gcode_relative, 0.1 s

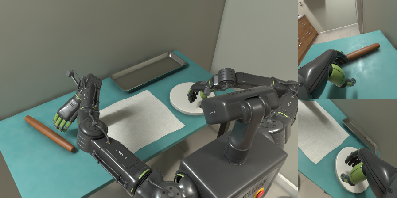R 414 -252 75, 0 0 -100, 98 20 0, 36, tips 15 22 124, 21 72 125, 4 72 126, -12 73 122, -28 75 110. L 658 285 59, 34 12 -93, 32 -95 -1, 58, tips 15 -10 125, 21 -84 125, 4 -83 125, -12 -84 122, -27 -86 109. Base. Camera -240 507 974, 59 -44 -67, -57 -82 3

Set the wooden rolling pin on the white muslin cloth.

T1 G91 G1 X0.0 Y0.0 Z0.0 A0.0 B0.0 C0.0 S35.9
T2 G91 G1 X1.6 Y14.2 Z-0.6 A0.1 B0.0 C0.3 S58.1
